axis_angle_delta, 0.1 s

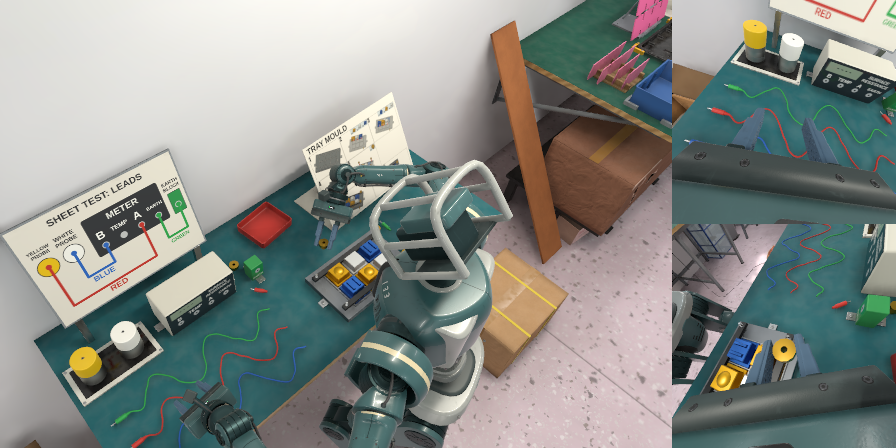R 377 -151 136, -11 77 -63, 99 14 -1, 29. L 449 393 139, 79 -23 -57, -26 -97 2, 53. Base. Camera -17 701 1362, 25 -59 -77, -90 -44 4

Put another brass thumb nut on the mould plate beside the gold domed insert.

right position: 0.0 -0.1 0.0; rotation: 0.90 -0.21 -0.39 0.1; gripper: 0.0
left position: 0.0 -0.1 0.0; rotation: 0.91 0.15 0.39 0.1
base: 0.1 0.5 1.0
